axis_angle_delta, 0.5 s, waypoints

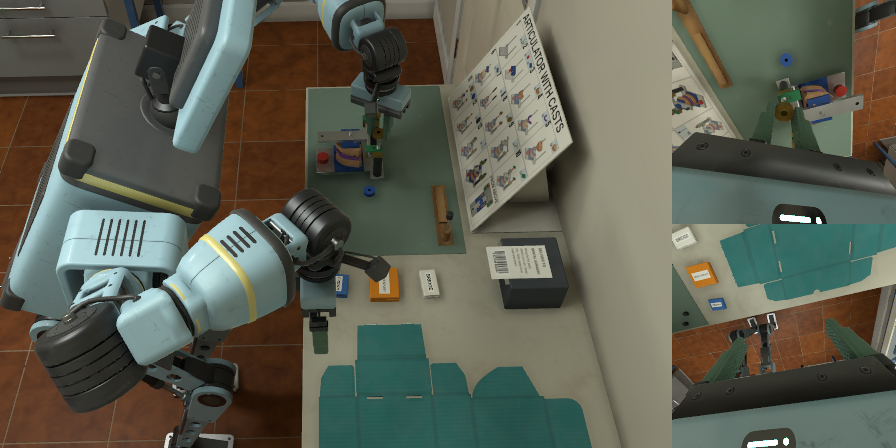R 375 -328 278, 0 0 -100, 0 -100 0, 110. L 499 195 144, 0 0 -100, -87 49 0, 25. Base. Camera 397 -911 1206, 0 63 -78, 100 -2 -1

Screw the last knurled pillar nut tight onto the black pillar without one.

right position: 0.0 0.0 0.0
left position: 0.1 -0.1 -1.0; gripper: 1.5
base: 0.0 0.0 0.0
